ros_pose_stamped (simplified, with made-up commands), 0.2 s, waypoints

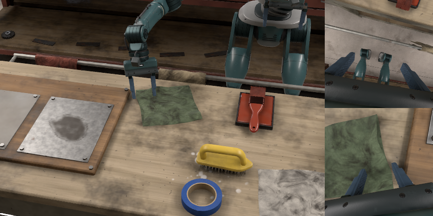R 675 -415 884, 37 17 -91, 38 -93 -2, 60. L 416 25 1057, 0 0 -100, 0 -100 0, 110. Camera 1872 -55 1902, -73 -18 -66, -22 98 -2
right_pose: {position: {x: 0.6752, y: -0.4153, z: 0.8840}, orientation: {x: -0.960, y: -0.186, z: -0.201, w: 0.049}}
right_gripper: {position: 0.0603}
left_pose: {position: {x: 0.4162, y: 0.0246, z: 1.0574}, orientation: {x: 1.000, y: 0.001, z: 0.000, w: 0.000}}
left_gripper: {position: 0.1100}

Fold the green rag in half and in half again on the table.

right_pose: {position: {x: 0.6764, y: -0.4146, z: 0.8790}, orientation: {x: -0.960, y: -0.186, z: -0.202, w: 0.050}}
left_pose: {position: {x: 0.4162, y: 0.0247, z: 1.0574}, orientation: {x: 1.000, y: 0.001, z: 0.001, w: 0.000}}
